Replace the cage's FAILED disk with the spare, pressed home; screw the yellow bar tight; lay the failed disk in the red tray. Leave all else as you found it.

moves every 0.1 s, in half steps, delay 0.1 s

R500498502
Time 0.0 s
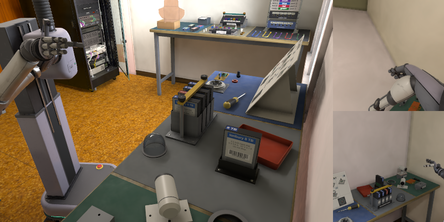C531 R438542410600501493493468406081t513490603i518589604m503590605r489590602e342602429

R500494502
R502480502e500482500
R503466504e500466500
R503456504e498456502
R501464504e496464503
hold
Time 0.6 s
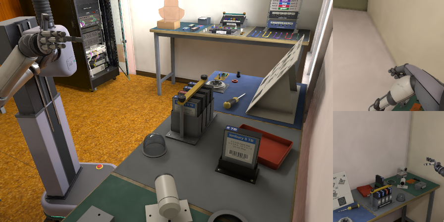C531 R438538410600501493493468406081t513490603i518589604m503590605r489590602e342597429

hold
hold
hold
hold
Ri501500500r500489501
Rm501500500r500467495
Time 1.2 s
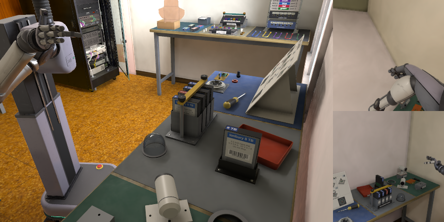C531 R438535410600501493493468406081t513490603i518589604m503590605r489590602e342595429

Ri502500500m502500500r501448473
Rr502456458
Rr502478459
hold
Rr500500492
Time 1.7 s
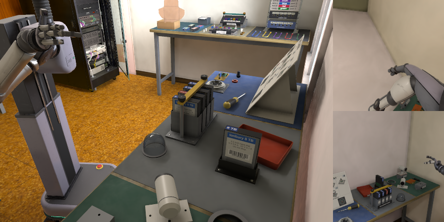C531 R438535410600501493493468406081t513490603i520589604m505590605r491534560e342595429

Rt500501501i500497501m500498500r500500498
Rt500510501i500487501m500490500
Rt500513501i500486501m500488500
Rt500512501i500488500m500488500
Ri500490500m500488500
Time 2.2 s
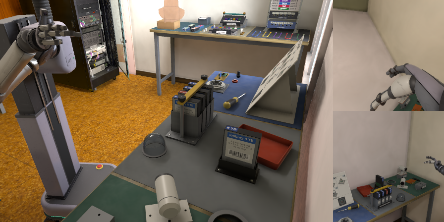C531 R438535410600501493493468406067t513498604i520576606m505580605r492534556e342595429

Ri500489500m500488500
Rt500503498i500494500m500489500
Rt500508499i500495500m500495500
Rt500511500m500496500
Rt500506500i500494499m500496499r500500499
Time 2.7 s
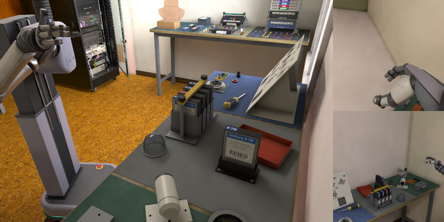C531 R438535410600501493493468406045t513508604i520565606m505565605r492534556e342595429

Rt499500500i500499500m500499500
Rt500504500i500498500m500498500
Rt501518497i499493499m500492498r500500498
Rt500501500i500501500m501500500r500500501
Rt500498500m500503500r500500501
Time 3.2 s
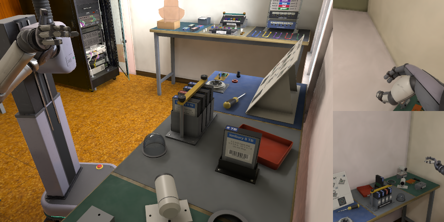C531 R438535410600501493493468406025t513521604i519559605m505559604r492534554e342595429

Rm500505501
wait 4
R503498504
R503498505
hold
hold
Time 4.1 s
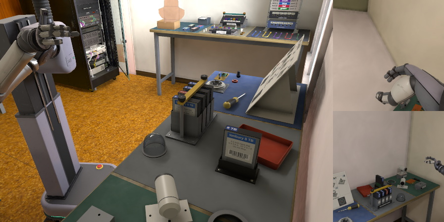C531 R438535410600501492493468406036t513515604i520563605m505563605r492534556e342594429

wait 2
R503498504
R510494508500496498500
R520492518497490496500
R535488532497480495500
R548486545496472493500e513476485
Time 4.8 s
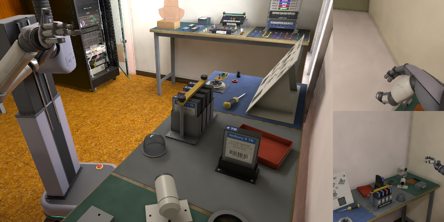C531 R440534412600500496496467406036t513515604i520563605m505563605r492534556e343594429

R561482561498464492500e520468480
R573484579498454490500e524460477
R581486596500446490500e534456475
R586492611502436491500e540450474
R585498628507428493500e543446473
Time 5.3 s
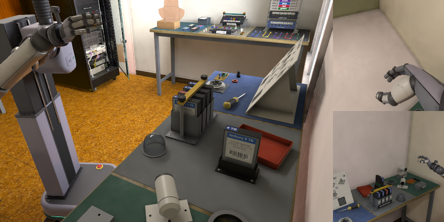C531 R454531428596493527523465409036t513515604i520563605m505563605r492534556e347587424

R580506641511422496500e548440474
R570512651516414501500
R559520657522408506500
R542524657529402512500
R524526650535400521500
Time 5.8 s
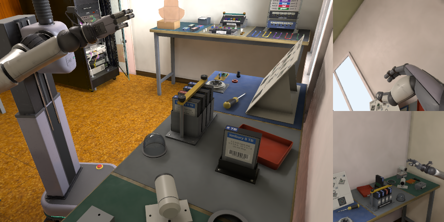C531 R469533460564486576572474435036t513515604i520563605m505563605r492534556e358575419

R507526635539400533500
R493526618537404543500
R482528600534410554500
R476532584525416564500
R472536575515422574500
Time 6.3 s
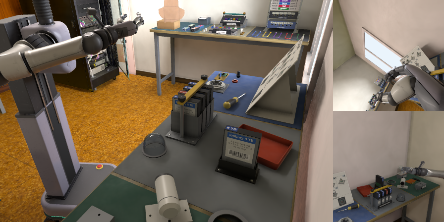C531 R467538486506470595599510496036t513515604i520563605m505563605r492534556e372563418

R469544570502428581500
R467554566490434590500
R464566562476442595500e551454518
R461580559459450598500e551450522
R457594552441460600500e555446528
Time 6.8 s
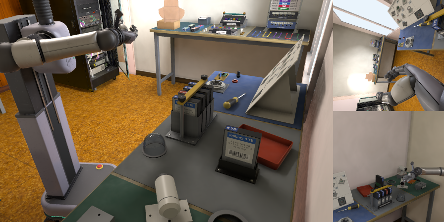C531 R459549500479467592565566538036t513515604i520563605m505563605r492534556e383553420

R457604541424472597500e554436536
R458610523409484592500e554428544
R460608502396496582500e549424551
R467602476386508570500e544422556
R474588452381520557500e537422562
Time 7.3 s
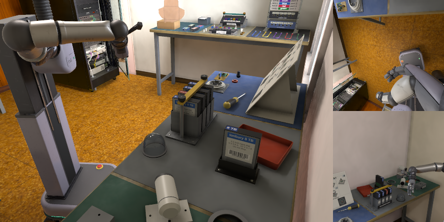C531 R450573506474510596501600490036t513515604i520563605m505563605r492534556e394540428

R482570432380528543500e532426565
R492548420384534530500e523430565
R498526413387538517500e517436564
R502506412395538507500e513444563
R505490415404536499500e508450558
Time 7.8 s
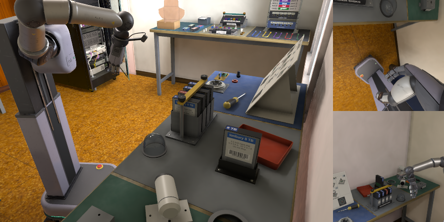C531 R448588489482575563466555424036t513515604i520563605m505563605r492534556e401525441

R507478425415534493500e505458552
R507470435426530489500e503464546
R506470448438526488500e502472538
R504472458451520490500e501478533
R502476471463514491500e501484524
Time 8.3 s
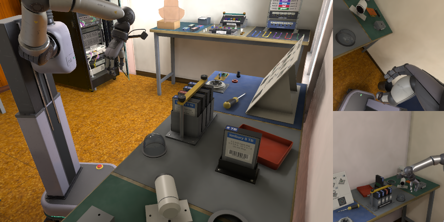C531 R450584472496599514448510415036t513515604i520563605m505563605r492534556e402516452

R503482483476510493500e501490516
hold
hold
R498498502498500500500
R498500502
hold
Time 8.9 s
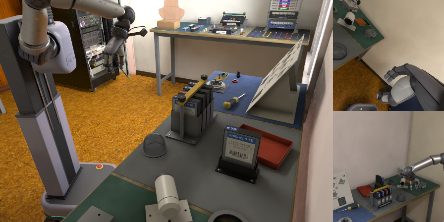C531 R451581468500600500443500418036t513515604i520563605m505563605r492534556e402514455

hold
hold
hold
R496498503
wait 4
B503496503
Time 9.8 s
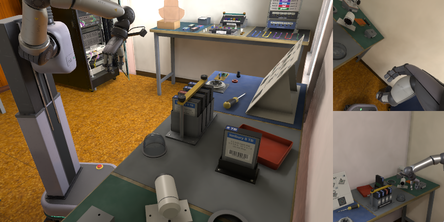C531 R450581468500600500443500418036t513515604i520563605m505563605r492534556e401513455

B509488508
B516478513
B523469519
B529461524
B533455528
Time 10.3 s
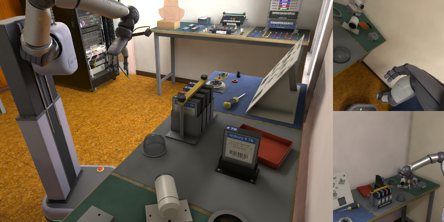C531 R457581464500600500446500416036t513515604i520563605m505563605r492534556e409513448

B537451531
B539448533
B541447534
B540447533
B539449532
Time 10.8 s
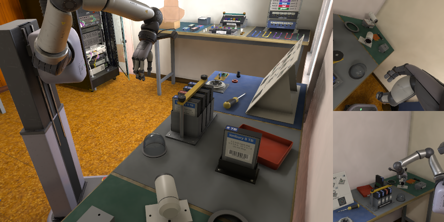C531 R483581449500600500457500410036t513515604i520563605m505563605r492534556e437513428

B535453530
B531458527
B526465522
B521472517
B514481512
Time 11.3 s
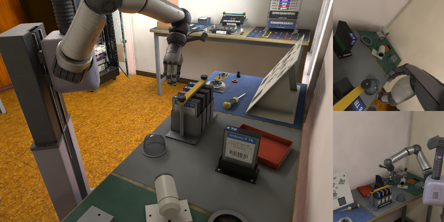C531 R508581438500600500466500406036t513515604i520563605m505563605r492534556e464513413

B506491506
hold
hold
hold
hold
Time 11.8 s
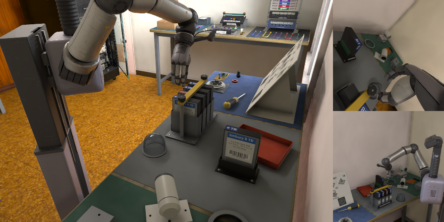C531 R512581436500600500468500405036t513515604i520563605m505563605r492534556e469513410

hold
hold
hold
hold
E488509
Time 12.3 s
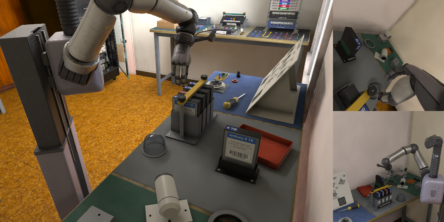C531 R513581436500600500468500405036t513515604i520563605m505563605r492534556e470513410

E461528
E429552
E407568
E406569
E427553
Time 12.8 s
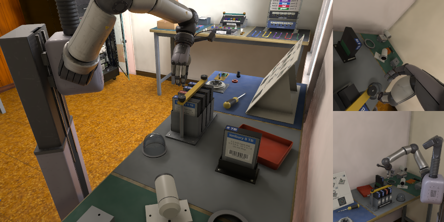C531 R513581436500600500468500405036t513515604i520563605m505563605r492534556e470513410

hold
hold
hold
hold
hold
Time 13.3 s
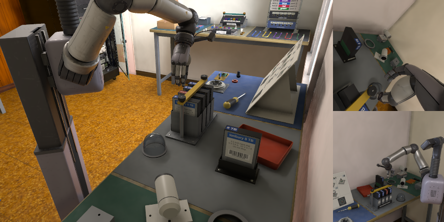C531 R513581436500600500468500405036t513515604i520563605m505563605r492534556e470513410

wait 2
R497510503e498494510
R497524503e497492519
R494544502500498500500e504496520
R493556503e513506514
R493560503e519512509
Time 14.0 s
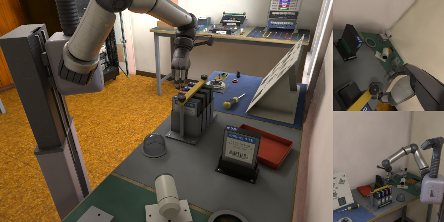C531 R512586436500600500469500405036t513515604i520563605m505563605r492534556e469513412

R494556502e520514506
R497544503e518512505
R497532503e515510504
R497518503
hold
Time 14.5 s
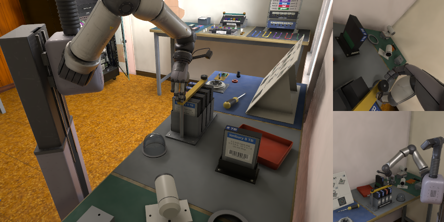C531 R512597436500600500469500405036t513515604i520563605m505563605r492534556e473515414

hold
Rt500505500i500496500m500496500
Ri500495500m500495500
Rt500505500i500495500
Rt500504500i500495500m500495500
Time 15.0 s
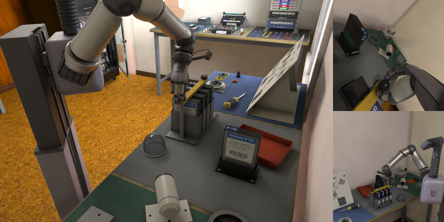C531 R512597436500600500469500405028t513519604i520559605m505560605r492534556e474515414

Rt500504500i500495500m500495500
Rt500499500i500494500m500495500
Ri500499500m500498500
Rt501508499i500496499m500498499r500500499
Rt501517496i499494498m500495498r500500497
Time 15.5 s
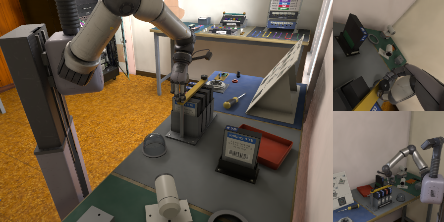C531 R512597436500600500469500405024t513519605i520555606m505555605r492534556e474515414

Rt502521493i499490496m500492496
Rt502519494m500491496
Rt502519494i498488496m499490496r500500498
R500498500500494500500r500500498
R500498500500472500500r500500498
R499498503500442500500m500491497r500500498e482492484
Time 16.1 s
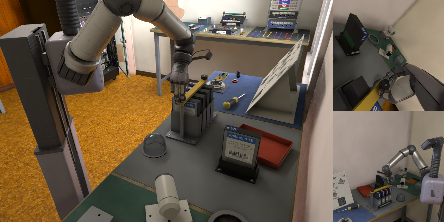C531 R512597436500600500470500405020t512522604i520554605m505554605r492534552e474515414

R499498503499408498500
R499498503499382498500t502520494r500500498e459492446
R499498503500366500500
R499498503500360500500e444514400
R499498503500358500500r500501498e441546373
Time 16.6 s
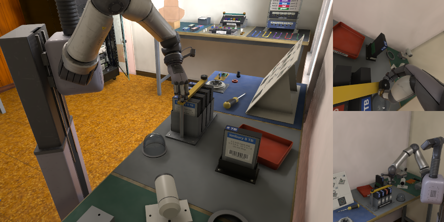C531 R512597436500600500535500406020t513522604i520555605m505554605r492534549e467514406

R497498503500362500500e440584352
R498498505499378498500e449622352
R498498505499400498500e461640375
R498498505499436498500
hold
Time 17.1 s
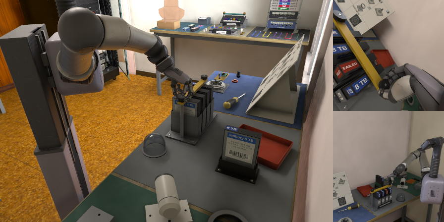C531 R512597436500600501596500473019t513523604i520555605m505554605r492535547e456531378

hold
hold
hold
R501500502t501515496i499491498m500493497r500501500e505514496
R504500498t500505499i500497499m500498499e505522491
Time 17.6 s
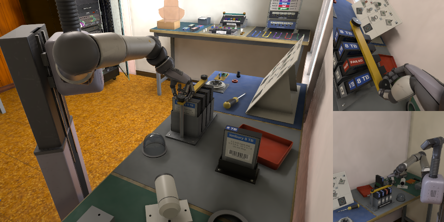C531 R512597436500600500599500487019t512523604i520555605m505554605r492535547e454538373

R510500487t500499500i500501500m500501500r500499500e500546480
R515500474t500498500i500502500m500502500r500499500e493562475
R530500469t500498499i500504500m500504500e496554480
R543502475t499499499i500505500m500505500e506530493
R551502493t499496499i500509500m500509500r500499504e523496512
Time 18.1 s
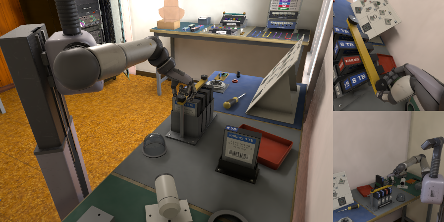C531 R514597434500600501599500487028t513516605i520557605m505556605r492535547e454547369

R550500515m500508500r500500505
R537500534r500499506
R519498544t505503500r500500505
R496500545t510503501
R474500540t512499502
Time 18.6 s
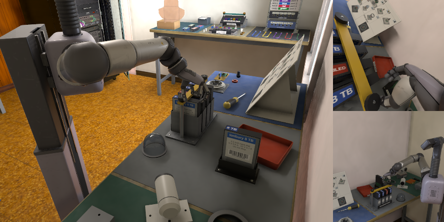C531 R522597434500600500599500487039t504514603i520566605m505566605r492534553e459542374

R457502521t512494502r500500501
R452502499t507491502e484528479
R462500477t502492501e475558463
R479500466t497498500e474576461
R501500462t494500500e478570468
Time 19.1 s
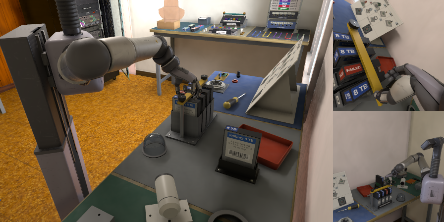C531 R516597438500600500599500487041t519512605i520566605m505566605r492534555e459543373

R518500466t493502499
R534500477t492504499
R542500491t494507499
R542500512t497509499
R533498531t500509500
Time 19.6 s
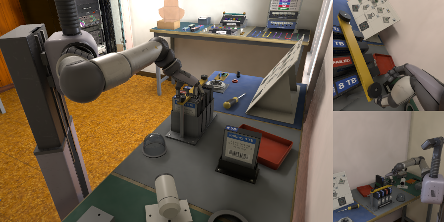C531 R518597432500600500599500487045t510508604i520566605m505566605r492534555e456552369

R514498542
R494500546t505505500
R475500537t507501501
R460500524t507496501
R455500502t506492501
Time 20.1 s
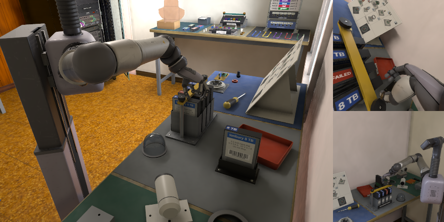C531 R522597438500600500599500487031t509522603i520566605m505566605r492534555e462543375

R458500483t503489501
R472500466t499489501
R489500459t496490501
R509502461t493493501
R528502468t492499500
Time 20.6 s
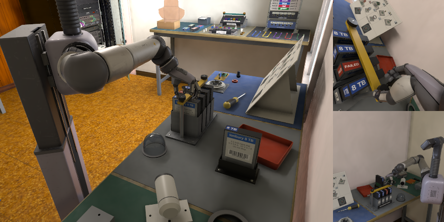C531 R515597436500600500599500487044t522509605i520566605m505566605r492534555e457549370

R540502487t491504500
R543502508t492507500
R534500529t495510500
R520500541t500511500
R498500545t505510500
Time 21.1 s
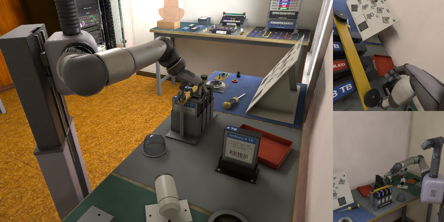C531 R521597433500600500599500487046t505507604i520566605m505566605r492534555e459548371

R479500542t509505500
R462500528t511499501
R452502510t510493501
R455502487t506490502
R467502469t501488501
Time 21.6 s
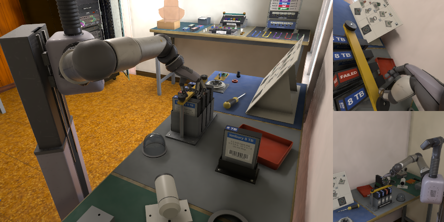C531 R519597440500600500599500487030t515523603i520566605m505566605r492534555e461543374

R487500460t498489501
R506500458t494491501
R525500467t493496501
R539500483t492502500
R542500506t491507500
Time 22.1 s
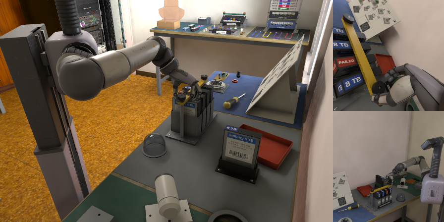C531 R516597432500600501599500487050t519504605i520566605m505566605r492534555e456552369

R539502524t494511500e531460526
R524500540t499513500e534460529
R507500547t505513500
R484500544t509509500
R466500532t511503501
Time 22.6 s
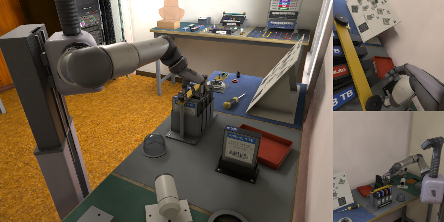C531 R523597435500600500599500487037t503516603i520566605m505566605r492534555e461545373

R455500511t510497501
R455502491t506492502
R466502471t502490501
R481502462t498489501
R504500459t494491501
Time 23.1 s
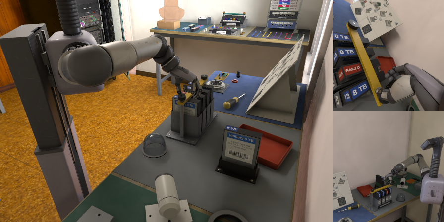C531 R516597438500600500599500487035t521518604i520566605m505566605r492534555e459546372

R522500466t493497500
R539500483t494502500
R543500503t496504500
R535500524t498506500
R523500538t501505500
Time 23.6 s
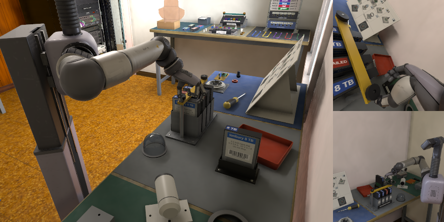C531 R520597431500600500599500487045t510509604i520566605m505566605r492534555e457550370

R501500543t503503500
R483500542t505500500
R467500530t505497501
R455500513t503495501
R457498490t501495500
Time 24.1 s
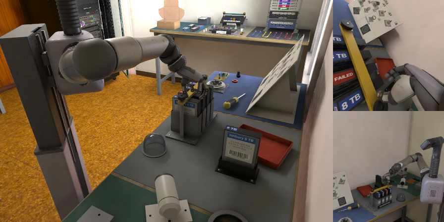C531 R521597439500600500599500487036t513517604i520566605m505566605r492534555e462542375

R462498477t498503500i500496500m500496500
R468496481t497505500i500495500m500495500
R471496493t497501500i500495500
R481496502i500495500m500495500
R489496505500496500500i500495500m500495500
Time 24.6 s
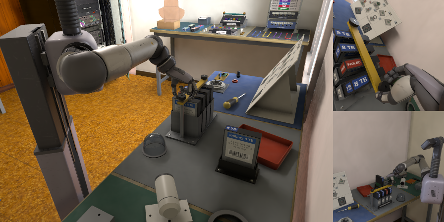C531 R513596436500600501599500487034t514515605i520561605m505561605r492534555e457548370

R495498504500478500500i500495500m500495500e487540486
R499498503500452500500i500495500m500495500
R498500501500416500500i500494500m501500500
R498500501500388500500t500504499i500498499m500499499
R496498502500370500500t500509499i499497499m500497499r500500499
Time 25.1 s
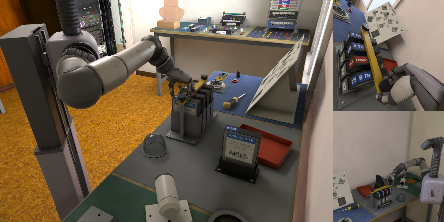C531 R512596437499600500599501510030t513513605i520555606m505556605r492534555e453557367

R498498501501368497500t500514498i499495498m500494498r500500497
R500494500501384497500t501513498i499493498m500493498
R500494500503410497500t501511498i499491498m500491498
R499494503502446499500r500500498
R499496503500474500500t500511497r500500498
